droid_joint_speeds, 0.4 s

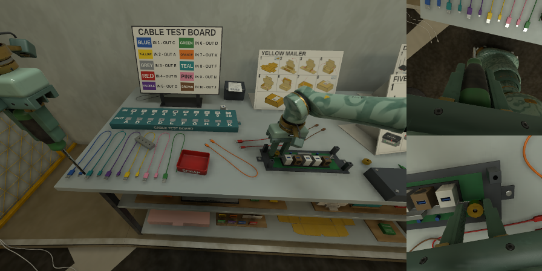R joints 106 39 -112 83 -109 87 -168, 565 -254 41, 0 -1 -100, -9 100 -1, 28. L joints 147 68 -111 119 161 -127 95, 382 322 271, 0 0 -100, -2 -100 0, 29. Torso joints 283. Base. Camera 172 4 474, 74 4 -68, 5 -100 0

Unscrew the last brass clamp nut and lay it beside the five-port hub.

[0.00, 0.02, 0.10, 0.00, -0.07, 0.15, 1.26, 0.72, 0.00, 0.00, 0.00, 0.00, 0.00, 0.00, 0.00, 0.83, 0.000, 0.000, 0.000, 0.000]
